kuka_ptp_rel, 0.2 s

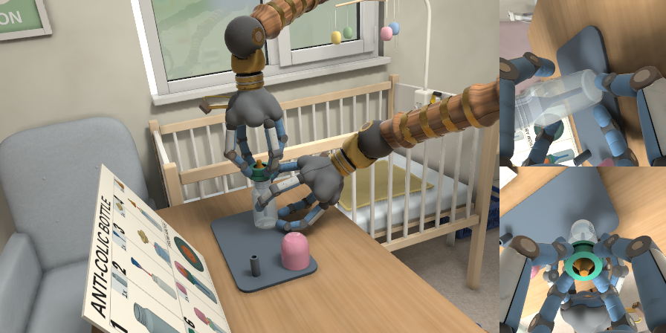R joints 66 93 -108 83 95 -72 -166, 696 -571 165, 0 0 -100, -100 -4 0, 44, tips 0 -31 179, 33 0 178, 0 33 179, -31 0 178. L joints -39 69 -105 37 23 -37 132, 673 -555 48, 65 -50 -57, -75 -31 -58, 78, tips 0 35 179, 62 0 179, 0 -62 179, -35 0 179. Torso joints 405. Camera 1083 145 497, -42 -83 -38, -86 49 -12

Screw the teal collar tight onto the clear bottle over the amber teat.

R: PTP_REL {A1 0.02, A2 -0.13, A3 -0.06, A4 0.01, A5 -0.14, A6 0.08, A7 0.04}
R: GRIP(28.8)
L: GRIP(77.7)
